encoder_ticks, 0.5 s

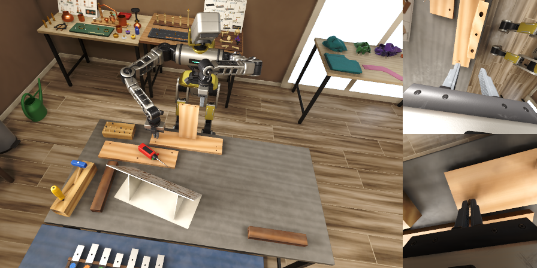R joints 84 37 -98 84 87 -78 48, 501 -191 803, -1 0 -100, 0 100 0, 6. L joints 119 20 -93 79 116 -102 151, 452 68 1102, 0 0 -100, -100 0 0, 42. Torso joints 350. Base. Camera 1333 105 1921, -63 -2 -78, -12 99 8
3003,2467,929,3000,3034,1160,2589,6,3405,2272,987,2945,3368,890,3764,42,350,0,0,2048

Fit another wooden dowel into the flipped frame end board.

2977,2457,924,2978,3021,1183,2582,0,3403,2269,987,2937,3367,888,3760,42,350,0,0,2048
